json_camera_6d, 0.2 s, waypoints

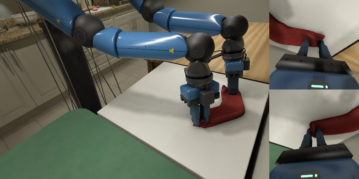R 204 93 492, 20 89 42, 96 -26 11, 20. L 371 -6 596, 28 83 48, 37 -55 75, 36. Base. Camera 1199, -12 -81 -57
{"right": {"position": [0.204, 0.093, 0.492], "rotation": [-0.208, -0.382, 0.901, 0.959, -0.263, 0.109], "gripper": 0.020}, "left": {"position": [0.371, -0.006, 0.596], "rotation": [-0.885, 0.035, 0.464, 0.370, -0.554, 0.746], "gripper": 0.036}, "base": [0.000, 0.000, 0.000]}

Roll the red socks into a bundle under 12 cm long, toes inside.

{"right": {"position": [0.208, 0.095, 0.494], "rotation": [-0.209, -0.384, 0.899, 0.960, -0.258, 0.113], "gripper": 0.013}, "left": {"position": [0.369, 0.001, 0.595], "rotation": [-0.888, 0.025, 0.458, 0.370, -0.553, 0.747], "gripper": 0.026}, "base": [0.000, 0.000, 0.000]}
